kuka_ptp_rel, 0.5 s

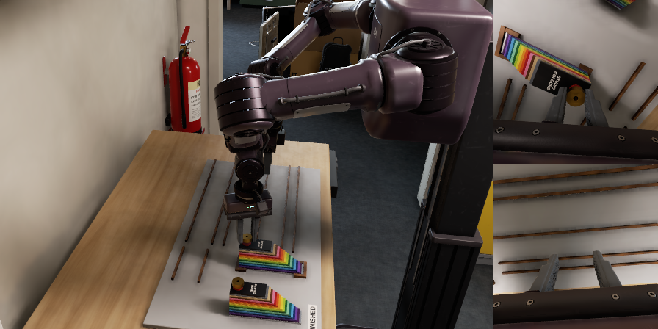R joints 67 57 -98 113 -69 -23 142, 360 -223 894, 0 0 -100, 2 -100 0, 48. L joints 83 15 -125 96 -54 -11 -78, 380 59 845, 0 1 -100, 93 37 0, 24. Torso joints 849. Base. Camera 262 1047 1632, 11 -86 -50, -99 -14 3

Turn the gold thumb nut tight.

L: PTP_REL {A1 1.28, A2 -0.88, A3 -1.79, A4 0.28, A5 1.49, A6 0.93, A7 -11.05}
L: GRIP(15.5)
